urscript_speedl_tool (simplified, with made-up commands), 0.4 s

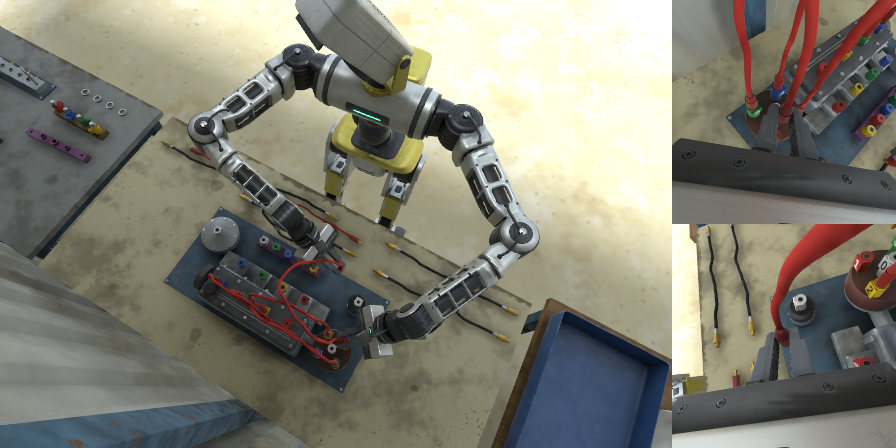R 11 1018 298, 58 71 -39, -56 1 -83, 14. L 24 985 106, -69 71 -11, -16 0 99, 14. Base. Camera 1176, 0 92 38, 100 -1 0

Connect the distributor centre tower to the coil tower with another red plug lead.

right: speedl(in_tool([0.098, 0.059, 0.141, -0.02, 0.17, 0.01]), a=5)
right: rq_move(255)
left: speedl(in_tool([0.008, -0.014, 0.054, 0.15, 0.16, -0.14]), a=5)
left: rq_move(255)
set_base([0.000, 0.000, 0.000])
